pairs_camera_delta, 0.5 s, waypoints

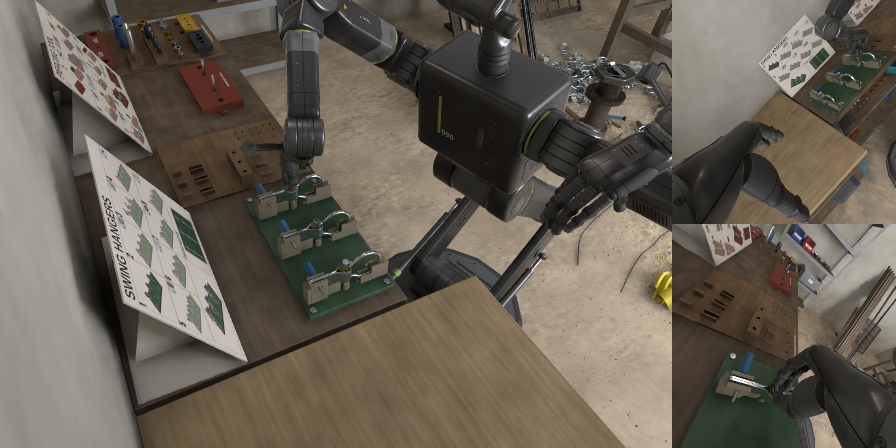R -99 -93 1194, -2 70 71, -20 -70 68, 6, tips 16 36 124, 24 56 126, 5 57 125, -10 43 56, -22 41 51. L 370 -20 806, -2 70 71, 98 -14 16, 96, tips 15 12 123, 21 -106 124, 4 -106 125, -13 -107 122, -28 -104 102. Base. Camera 861, 2 -71 -71

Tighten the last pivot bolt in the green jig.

R: position x=+0 y=+0 z=+0 rotation rx=-0.1 ry=-0.2 rz=-0.2 grip=+10 thumb thumb_x=+0 thumb_y=-4 thumb_z=+0 index index_x=+0 index_y=+7 index_z=-1 middle middle_x=+0 middle_y=+6 middle_z=+0 ring ring_x=+0 ring_y=+0 ring_z=+1 little little_x=+0 little_y=+0 little_z=+0 | L: position x=+0 y=+1 z=+0 | base forward=+0 left=+0 turn_left=+0.0
